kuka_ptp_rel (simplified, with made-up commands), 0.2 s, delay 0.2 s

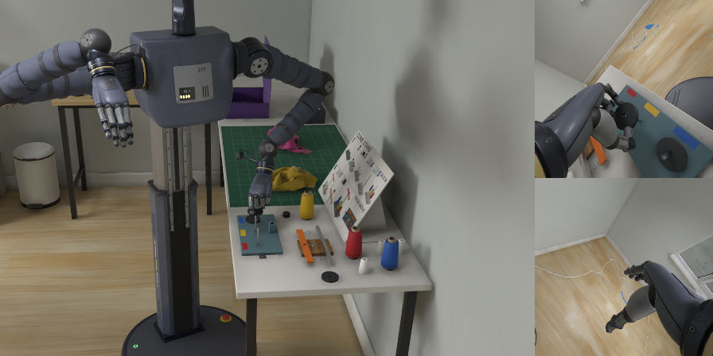R joints 88 78 -56 127 -98 91 -134, 439 -321 1359, 0 0 -100, 100 0 0, 96, tips 15 -12 123, 21 106 124, 4 106 125, -13 107 122, -28 104 102. L joints -18 68 -68 123 -42 -31 72, 143 209 875, 0 0 -100, -74 67 0, 31, tips 16 -15 109, 16 -78 108, 6 -45 64, -10 -43 57, -22 -41 52. Torso joints 903. Base. Camera 1841 -687 1903, -79 44 -42, 47 88 2

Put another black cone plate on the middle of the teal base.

R: PTP_REL {A1 -0.03, A2 -0.13, A3 -0.05, A4 -0.12, A5 -0.09, A6 0.01, A7 -0.02}
L: PTP_REL {A1 1.47, A2 -0.60, A3 -0.47, A4 -0.96, A5 2.61, A6 0.83, A7 -1.45}
L: GRIP(15.8)
